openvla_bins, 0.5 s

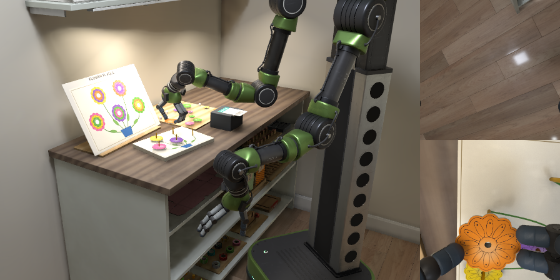R -163 -79 1888, -3 92 40, 84 24 -48, 42, tips 0 -30 129, 12 30 131, -12 29 131. L 40 276 1347, -35 87 35, 86 14 50, 126, tips 0 75 145, 12 -74 147, -12 -74 147. Base. Camera 1538, 1 -92 -39

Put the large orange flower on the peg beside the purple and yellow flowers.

130 140 137 128 128 127 56 128 128 128 128 128 128 128 128 128 128 128 128 128 128 128 255 128 128 128 128 128 128 128 128 128 128 128 128
